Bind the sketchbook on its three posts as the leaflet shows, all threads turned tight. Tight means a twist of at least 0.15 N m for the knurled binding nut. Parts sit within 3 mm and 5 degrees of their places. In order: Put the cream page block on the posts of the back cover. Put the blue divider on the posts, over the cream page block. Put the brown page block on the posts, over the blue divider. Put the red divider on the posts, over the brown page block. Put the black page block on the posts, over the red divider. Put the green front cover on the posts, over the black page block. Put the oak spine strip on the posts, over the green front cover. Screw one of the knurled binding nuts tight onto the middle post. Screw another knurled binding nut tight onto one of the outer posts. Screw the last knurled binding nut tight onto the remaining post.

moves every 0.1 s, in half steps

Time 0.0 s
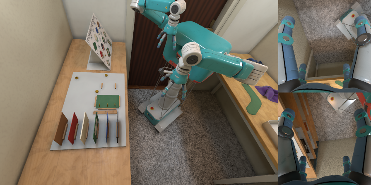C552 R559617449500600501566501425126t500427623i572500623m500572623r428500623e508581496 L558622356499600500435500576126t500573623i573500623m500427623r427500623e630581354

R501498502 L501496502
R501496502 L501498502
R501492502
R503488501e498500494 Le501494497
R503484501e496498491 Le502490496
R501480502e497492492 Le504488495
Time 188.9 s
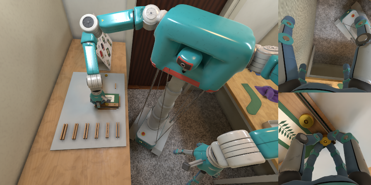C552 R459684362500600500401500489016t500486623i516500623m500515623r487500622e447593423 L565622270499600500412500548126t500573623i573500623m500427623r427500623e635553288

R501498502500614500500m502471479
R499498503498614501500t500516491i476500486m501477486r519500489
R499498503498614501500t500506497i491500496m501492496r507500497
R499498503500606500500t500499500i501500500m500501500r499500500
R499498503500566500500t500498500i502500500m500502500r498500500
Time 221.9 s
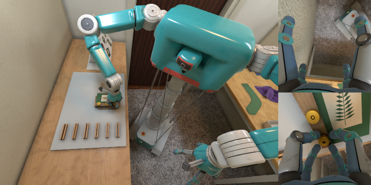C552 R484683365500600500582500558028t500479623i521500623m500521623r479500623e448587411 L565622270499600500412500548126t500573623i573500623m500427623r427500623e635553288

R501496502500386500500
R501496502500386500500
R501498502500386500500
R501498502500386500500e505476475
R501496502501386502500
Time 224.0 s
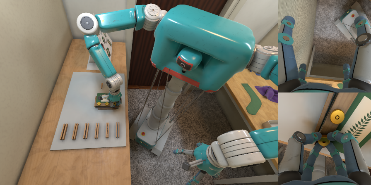C552 R484684365500600500539500592018t500483622i516500623m500514622r485500623e449585408 L565622270499600500412500548126t500573623i573500623m500427623r427500623e635553288

R498498501500618500500t500508496i486500493m500487493r515500492e498518516
R498498501500618500500t500509496i484500492m500486493r517500491
R497498502500618500500t500509495m500485492r518500490
R497498502500618500500
R497498502498618501500
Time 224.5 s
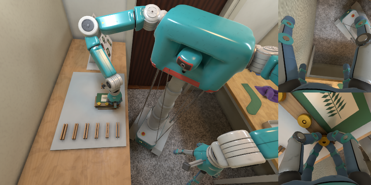C552 R484684364501600500598499519017t500483622i515500623m500514622r485500623e448590413 L566622270499600500412499548126t500573623i573500623m500427623r427500623e635553288

R497498502498618501500
R497498502500620500500e501518516
R497498502500620500500
R497498502500618500500
R499498503500618500500t500509496i483501491m499485492r517501491
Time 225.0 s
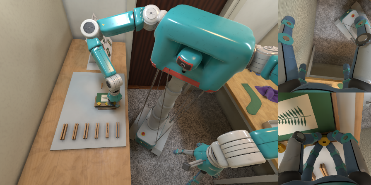C552 R484684364500600500552500415017t500483622i516500623m500514622r485500623e449596418 L565622270499600500412499548126t500573623i573500623m500427623r427500623e635553288

R499498503500618500500
R499498503498618501500i483501491m499486492r517501491e504520514
R499498503498618501500i483501491m499486492r517501491
R501498502500618500500i483501491m499486493r517501491
R501498502499618498500i483502491m499486493r517502491
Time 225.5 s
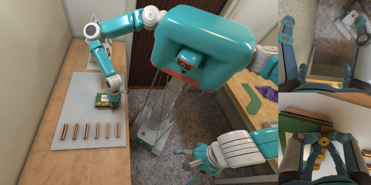C552 R483684364500600500447500415017t500483622i515500623m500513622r485500623e451603422 L565622270499600500412500548126t500573623i573500623m500427623r427500623e635553288

R501498502499618498500i483502491m499486493r517502491
R501498502500618500500i483502491m499486493r517502491e509522513
R503498501498618501500i483502491m499486493r517502491
R503498501498618501500i483502491m499486493r517502491
R501498502500618500500t500507497i487501494m499489495r513501494
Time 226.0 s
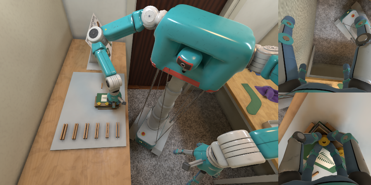C552 R483684364500600500400500508017t500483622i515500623m500514622r485500623e453610427 L565622270499600500412500548126t500573623i573500623m500427623r427500623e635553288

R501498502500618500500t500502499i495500498m500496498r505501498e514528514
R501498502500610500500t500499500i501500500m500501500r499500500
R501498502500568500500t500498500i502500500m500502500r498500500
R500498500498524501500t500497500i503500500m500503500r497500500
R500498500498504501500
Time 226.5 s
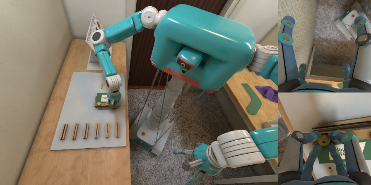C552 R483684364500600500432500574022t500480622i518500623m500516623r483500623e456615430 L565622270499600500412500548126t500573623i573500623m500427623r427500623e635553288

hold
R501498502500496500500t500502500r499500500
R501496502500476500500
R501494502500450500500r499500500
R501494502500422500500t500501500i502500500m500503500r497500500
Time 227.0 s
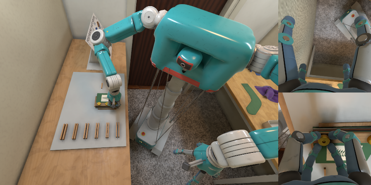C552 R483683364500600500424500565023t500481622i519500623m500517623r482500623e456614429 L565622270499600500412500548126t500573623i573500623m500427623r427500623e635553288

R501496502500400500500t500499500
R503496501500388500500r498500500e483468482
R503496501500386500500t500499500
R501496502500388500500
R499496503500388500500t500499500m500501500
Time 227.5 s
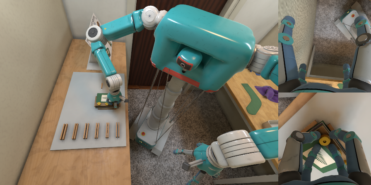C552 R484683364500600500406500465027t500480623i521500623m500520623r479500623e452606425 L565622270499600500412500548126t500573623i573500623m500427623r427500623e635553288

R501498502500386500500
R500498500501386502500e491472479
R500496500501386502500t500499501
R500496500500386500500
R501498502500386500500
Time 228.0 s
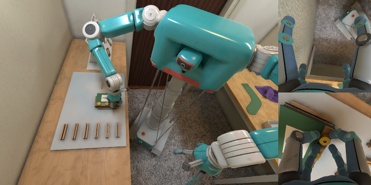C552 R484683364500600500485500401029t500479623i521500623m500521623r479500623e450600421 L565622270499600500412500548126t500573623i573500623m500427623r427500623e635553288

R501498502500388500500
R501496502501388502500
R501496502501386502500
R501498502500386500500e497474481
R501498502500386500500
